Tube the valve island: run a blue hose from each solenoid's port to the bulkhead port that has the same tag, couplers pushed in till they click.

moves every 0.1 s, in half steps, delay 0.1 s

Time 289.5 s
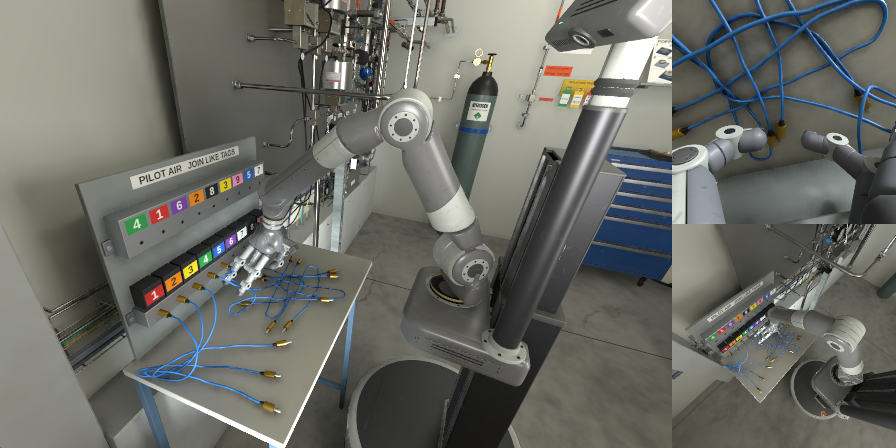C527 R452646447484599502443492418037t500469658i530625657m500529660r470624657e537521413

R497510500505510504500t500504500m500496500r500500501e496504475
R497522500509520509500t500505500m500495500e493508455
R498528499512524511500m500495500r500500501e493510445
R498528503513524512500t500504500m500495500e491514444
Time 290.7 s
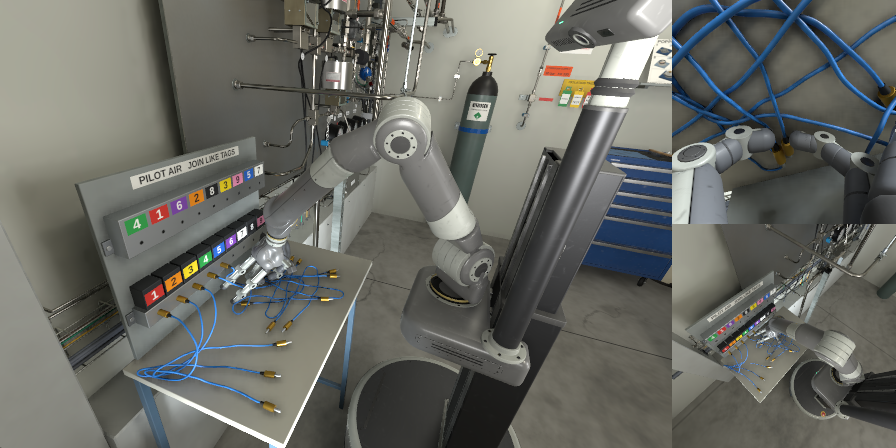C527 R451655447476596515430493429013t500478658i530625657m500515660r470626656e533525399

Rt500504500m500495500
Rt500504500m500495500
Rt500504500m500495500
Rt500505500m500499500
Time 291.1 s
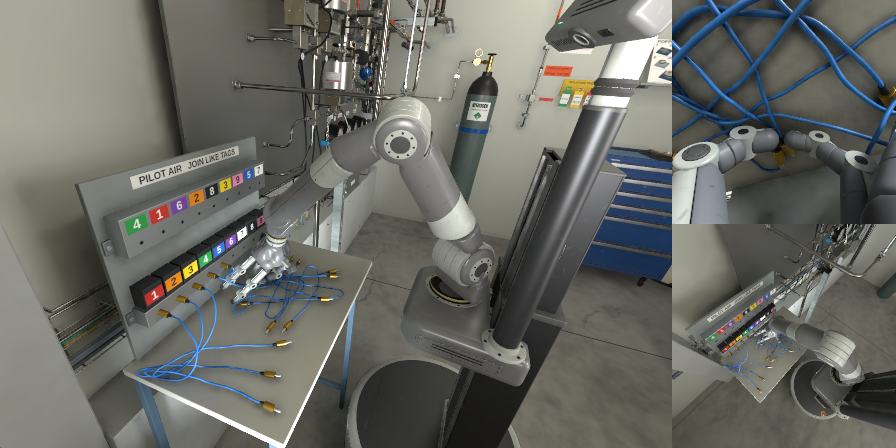C527 R451655447476596515430493429004t500482658i530625657m500510661r470626656e533525399

R499498502t500505500m500500499
R500494500t500505500
R503486500t500505500
R507480498t500505499
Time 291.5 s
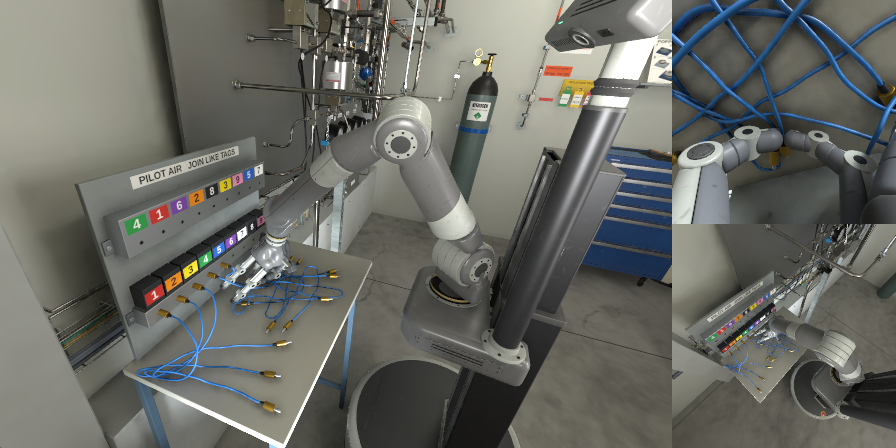C527 R451655447476596515430493429000t500487659i530625657m500510661r470626656e533525399

R512474494t500500499
R514472495t500503497i500498501m500493496r500497502
R510482497t500506495i500495505m500487493r500494505
R503494500t500509494i500493506m500484490r500493506
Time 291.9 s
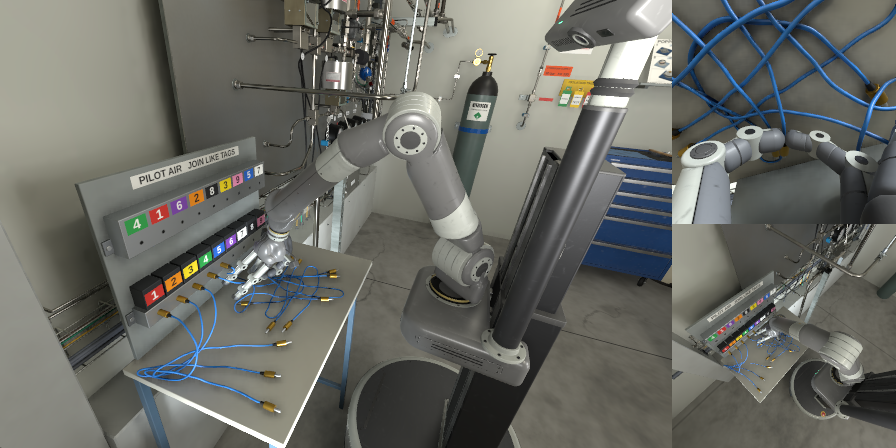C527 R454649446476596515430494429000t500488658i530624657m500511661r470624657e538522398

Ri500492506r500492506
Ri500492506r500492506
Ri500492506r500492506
Ri500492505r500492505
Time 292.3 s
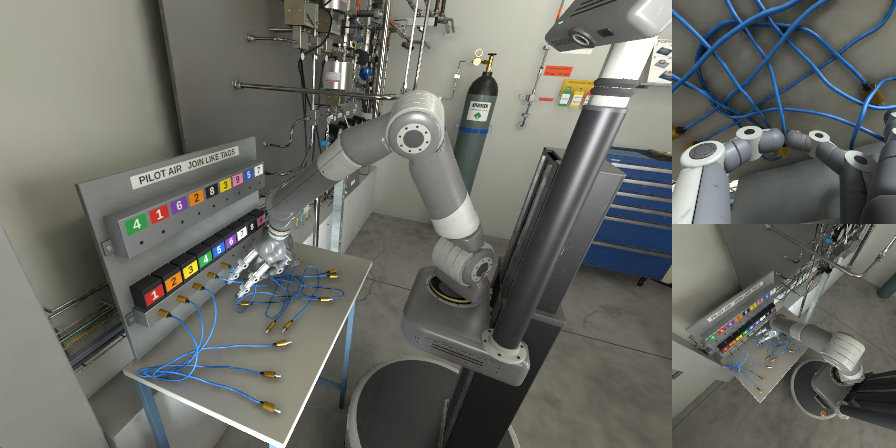C527 R454649446476596515430494429000t500488659i530615664m500510661r470615664e538522398

Ri500492505r500492505
Ri500492505r500492505
Ri500492505r500492505
Ri500492505r500492505
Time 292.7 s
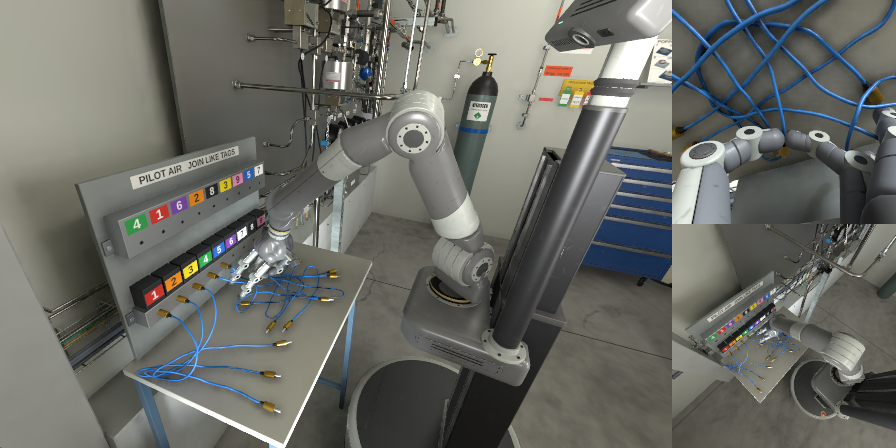C527 R454649446476596515430494429000t500488659i530606670m500510661r470606671e538522398

Ri500492504r500492504
hold
hold
Ri500496501r500496501
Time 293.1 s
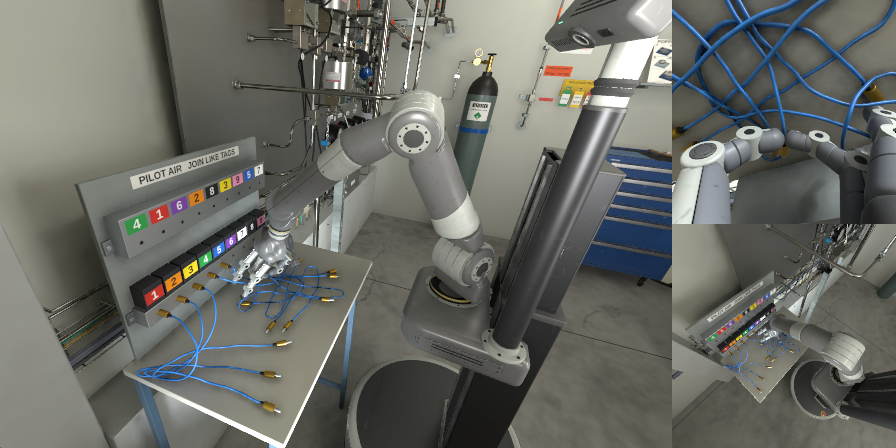C527 R454649446476596515430494429000t500488659i530598675m500510661r470598675e539522398

R504498501
R516492505500502500500e512496494
R531486512500504500500e520492490
R548480523501508496500e529486491
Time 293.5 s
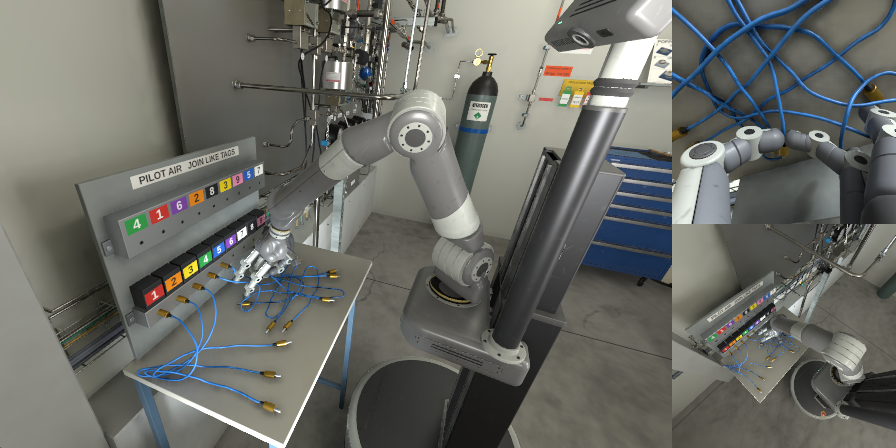C527 R456648447476596515429494429000t500488659i530595676m500510661r470594676e541520397

R561478535500516493500e527488483
R569476548501528488500e514498473
R569480555502540484500e497508473
R563488563501548481500r500495503e475518479
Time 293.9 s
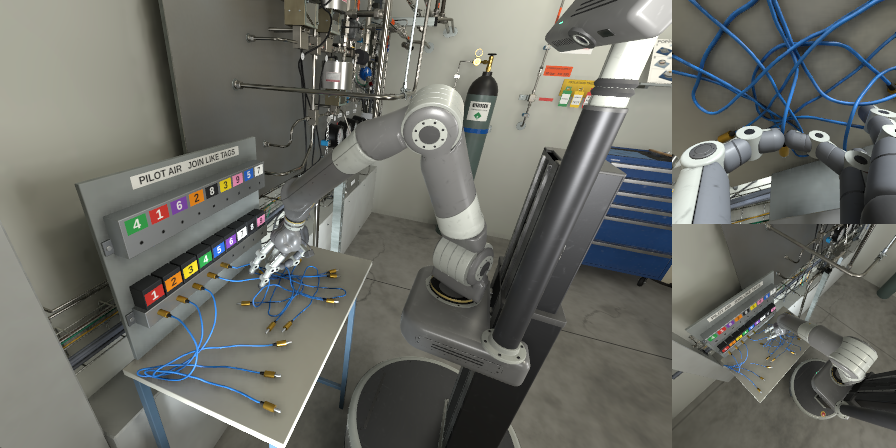C527 R468643453482597518422497438000t500488659i530595676m500510661r470601673e546519394

R557494564500550480500m500484491r500495503e459526488
R554494562497552483500
R553496556495554489500r500494503
R556498549495554496500
